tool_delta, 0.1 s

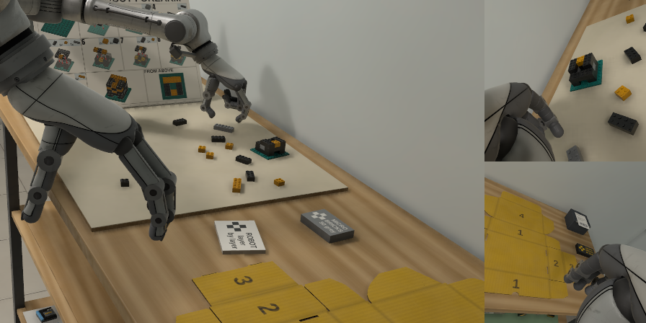R -117 318 600, 0 100 0, 100 0 -2, 104, tips 9 -10 133, 25 112 135, 7 113 135, -11 113 131. L 3 557 1574, 2 100 -1, -94 2 34, 34, tips 14 -16 125, 16 -86 126, 7 -47 80, -11 -44 71. Base. Camera 598, 3 39 92, 100 -8 0

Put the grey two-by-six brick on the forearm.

R500500500500500500500 L498502512500500500501t500500500i500500500m500500500r500500500 B500500500
